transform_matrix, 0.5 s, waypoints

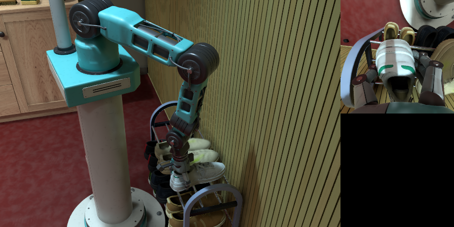R 213 -266 479, 6 -1 -100, 0 100 -1, 57, tips 0 -39 121, 19 32 122, 0 33 123, -19 33 123. Camera -257 -1113 1471, 37 73 -57, 89 -45 0
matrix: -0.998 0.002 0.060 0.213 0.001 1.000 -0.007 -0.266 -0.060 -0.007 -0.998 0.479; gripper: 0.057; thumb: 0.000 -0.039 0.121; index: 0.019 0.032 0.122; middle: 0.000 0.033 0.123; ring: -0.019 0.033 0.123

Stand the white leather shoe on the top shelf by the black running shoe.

matrix: -0.998 0.002 0.069 0.213 0.001 1.000 -0.005 -0.265 -0.069 -0.005 -0.998 0.501; gripper: 0.043; thumb: 0.000 -0.011 0.116; index: 0.019 0.017 0.120; middle: 0.000 0.018 0.120; ring: -0.019 0.018 0.120
